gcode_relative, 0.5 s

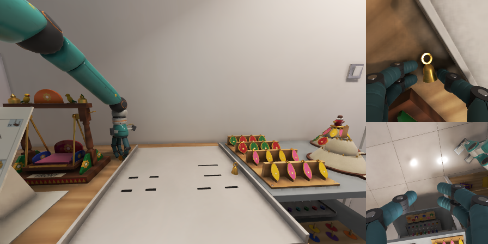R 363 -407 328, 1 1 -100, -65 76 0, 29, tips 0 -24 145, 12 23 146, -12 23 147. L 339 649 22, -5 -6 -100, 20 -98 5, 28, tips 0 23 145, 12 -22 147, -12 -22 147. Base. Head 46 11. Camera 173 67 287, 68 70 -20, 72 -70 0

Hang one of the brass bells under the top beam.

T1 G91 G1 X0.0 Y0.0 Z0.0 A0.0 B0.0 C0.0 S29.8
T2 G91 G1 X0.4 Y0.0 Z-4.4 A0.0 B0.0 C0.0 S28.1
